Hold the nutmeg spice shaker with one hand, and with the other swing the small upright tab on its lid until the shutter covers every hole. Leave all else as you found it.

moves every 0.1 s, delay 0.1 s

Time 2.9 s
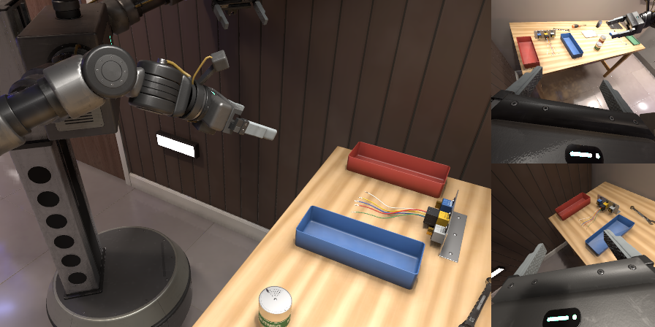C533 R507584421575550543549500413110e400563363 L503564528537550421410498457110e452552634

hold
R499503495500501500500
R499509488500503499500
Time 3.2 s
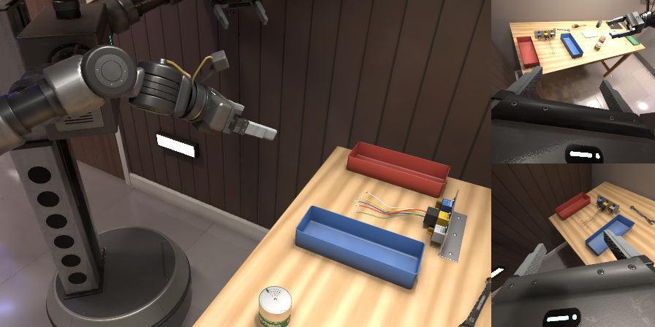C533 R507584420575550542549500413110e400563363 L503564528537550421410498457110e452552634

R498519476500507498500
R496529464501510497500
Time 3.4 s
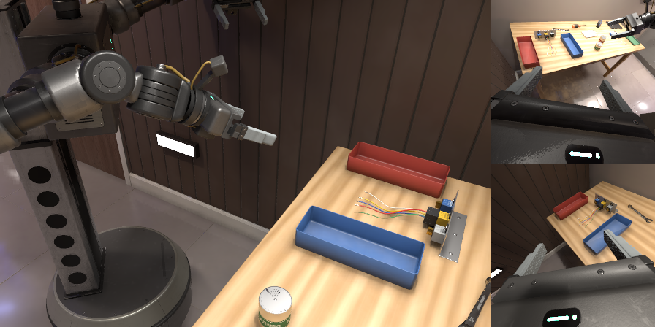C533 R507586418577550541547499412110e398563363 L503564528537550421410498457110e452552634

R495535455501512496500
R495537451501513496500
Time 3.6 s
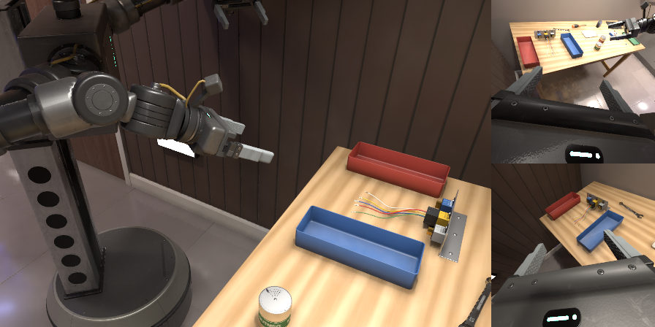C533 R505594407582547533538499408110e389564364 L503564528537550421410498457110e452552634

R495538451501514496500
R495539451501514496500
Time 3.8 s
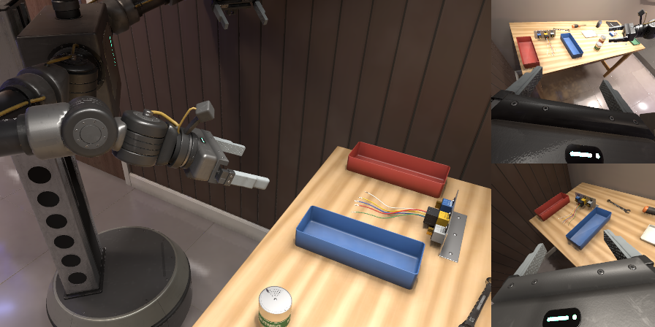C533 R504602398586544526530499404110e384566365 L503564528537550421410498457110e452552634

R494539452501514496500e483519503
R494538452501513497500e486520502
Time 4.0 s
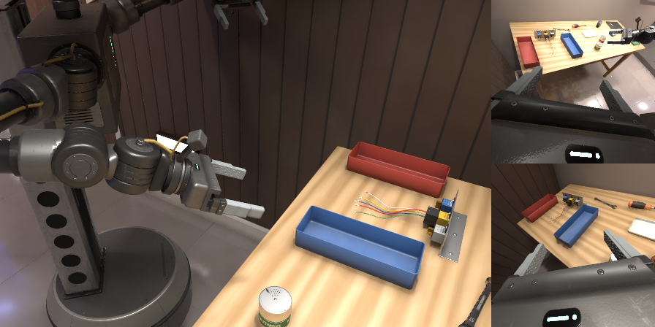C533 R503610388589542518520499402110e380569366 L503564528537550421410498457110e452552634

R494538451501513497500e490522502
R494538451500514496500
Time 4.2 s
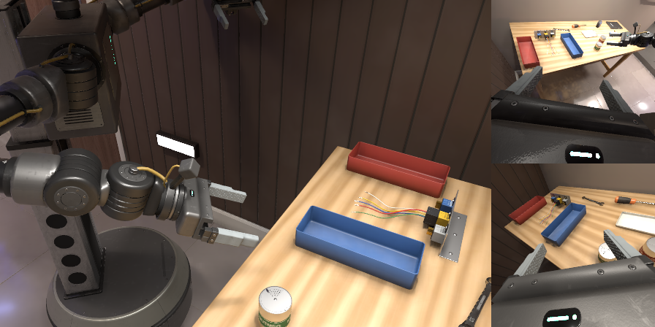C533 R502615381591540513514499401110e379572366 L503564528537550421410498457110e452552634

R497536457500514496500
R500533464501513496500
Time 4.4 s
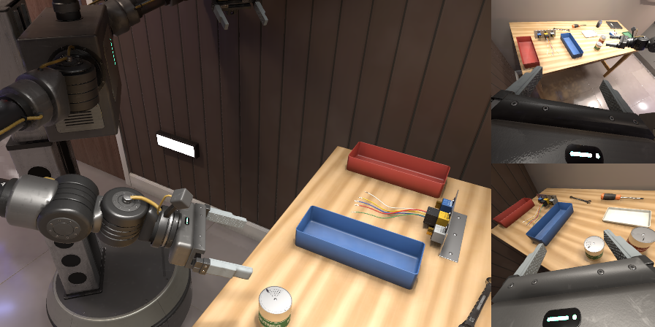C533 R501625369593537502502499400110e377578366 L503564528537550421410498457110e452553634

R504527476501510497500
R506518488500508498500
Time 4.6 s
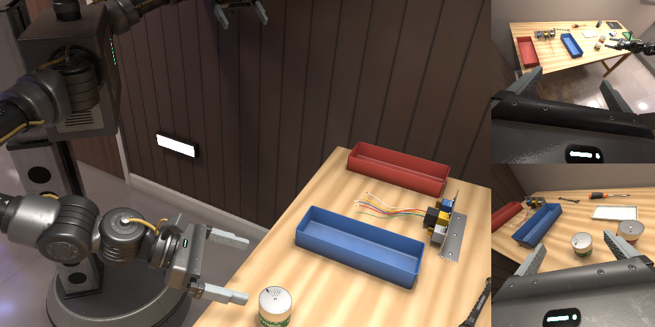C533 R502630364594535495495500400110e378582366 L503564528537550421410498457110e452553634

R505509497500505499500
R502503500
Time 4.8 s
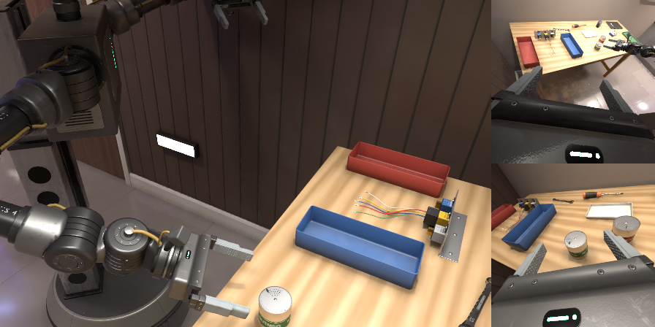C533 R503633363594534491491500400110e380583366 L503564528537550421410498457110e452553634

hold
hold
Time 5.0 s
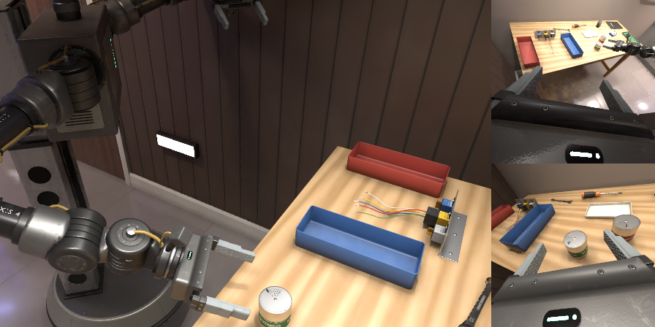C533 R503633363594534491491500400110e380583366 L503564528537550421410498457110e452553634

hold
R502509501500503500500
R506519502500506500495
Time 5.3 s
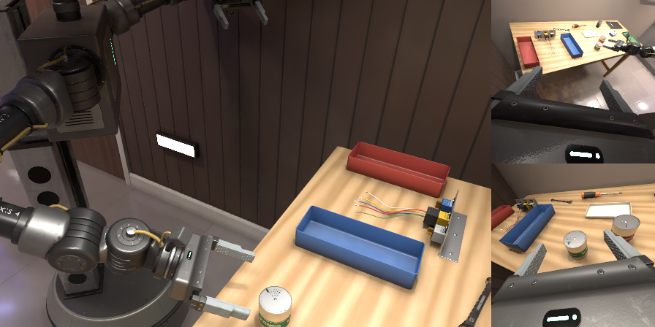C533 R503633363594534491491500400110e380583366 L503564528537550421410498457110e452553634

R513531502500509500500
R520538500500511500482
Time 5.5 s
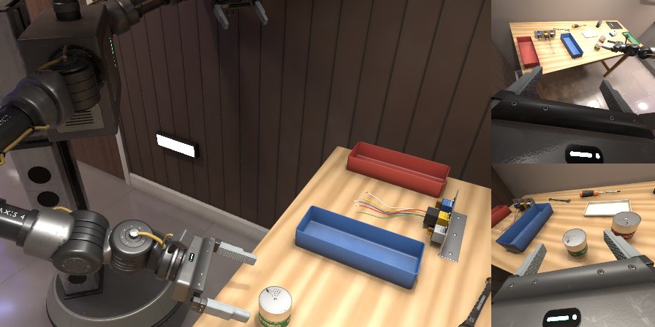C533 R505637363593534486485500401110e385587365 L503564528537550421410498457110e452553634

R528536497500510500500e547517495
R532527494500507500490e551506496
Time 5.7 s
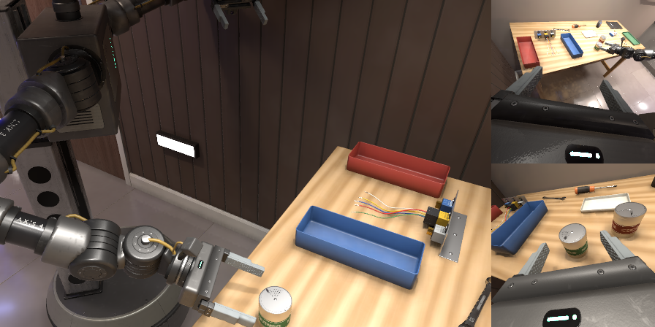C533 R509646363592534479478500402092e394590363 L503564528537550421410498457110e452553634

R526515494e541498498
R517507496e530493499
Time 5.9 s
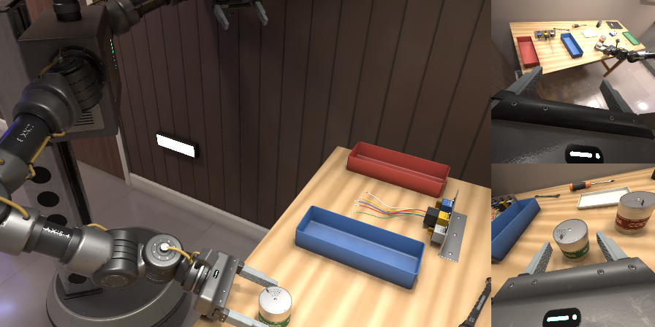C533 R514649362591534476475501403082e399591363 L503564528537550421410498457110e452553634

R508502498
hold
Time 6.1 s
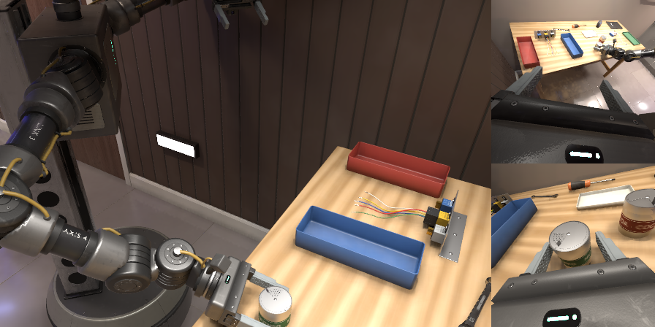C533 R518651361591534476474500403082e407589363 L503564528537550421410498457110e452553634

hold
R499500500
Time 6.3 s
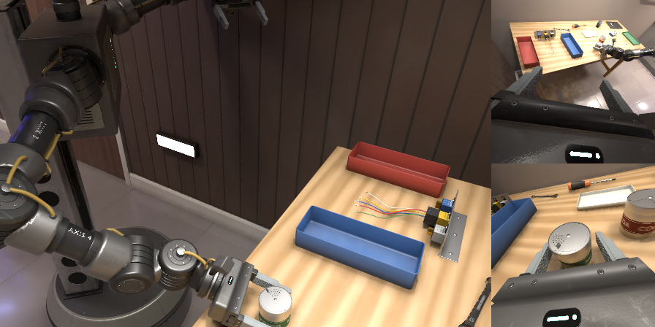C533 R519651361591534475474500404082e407589363 L503564528537550421410498457110e452553634

hold
hold
R500500500499501500473
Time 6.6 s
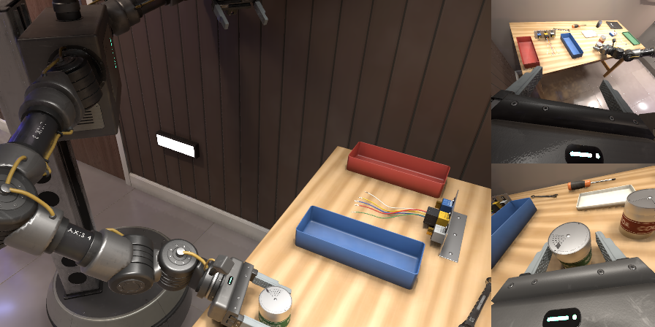C533 R519651361591534475474500403082e407589363 L503564528537550421410498457110e452553634

hold
R500500501500500500500
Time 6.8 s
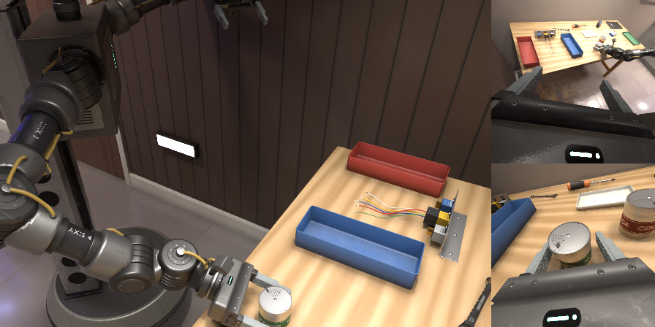C533 R519652361591534474473500404075e407589363 L503564528537550421410498457110e452553634

R500499501
hold
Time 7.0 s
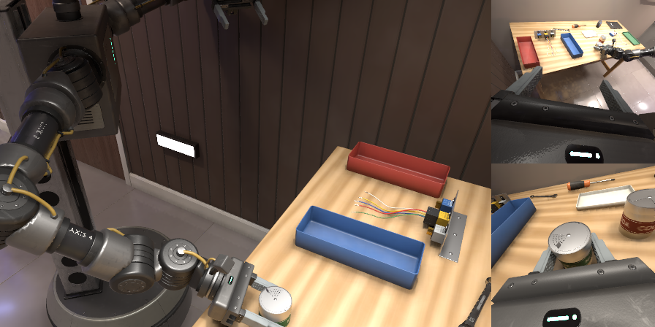C533 R519652361591534475473500404059e407589363 L503564528537550421410498457110e452553634

hold
R500498500
R500492500e496497500
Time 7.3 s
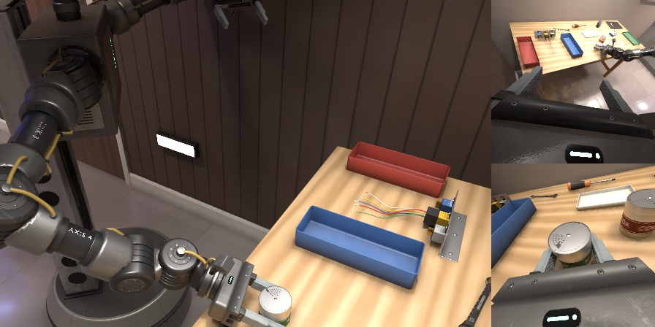C533 R519651361591534475473500404059e407589363 L503564528537550421410498457110e452553634

R499484500e493492499
R499478500
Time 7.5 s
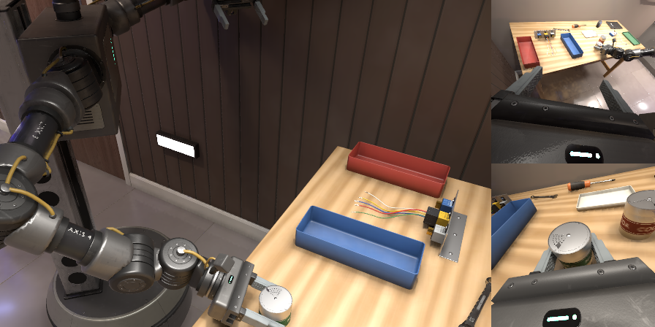C533 R519650361591534475473500404059e406588363 L503564528537550421410498457110e452552634

R500479500
R501484500
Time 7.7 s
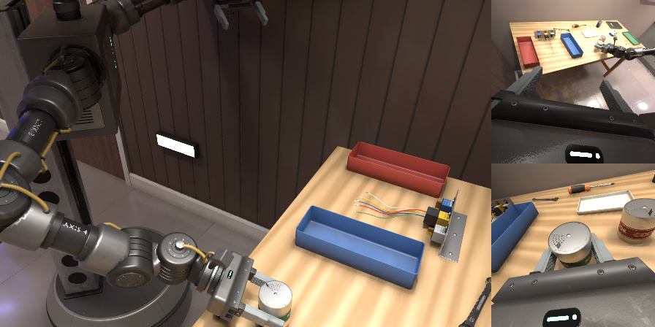C533 R519645361591534475473500404059e403586362 L503564528537550421410498457110e452553634

R500494500
hold
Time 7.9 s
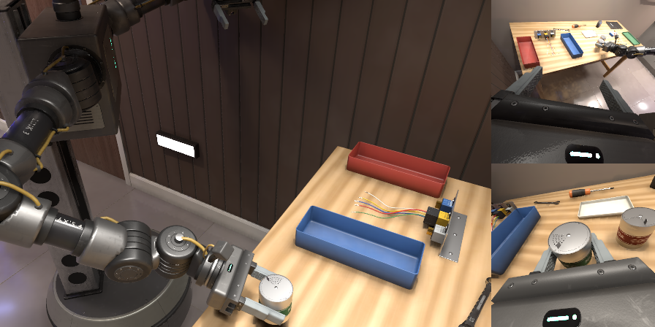C533 R519643361591534475473500404059e402586362 L503564528537550421410498457110e452553634

hold
R500500509500497500500 L499502500501501500500
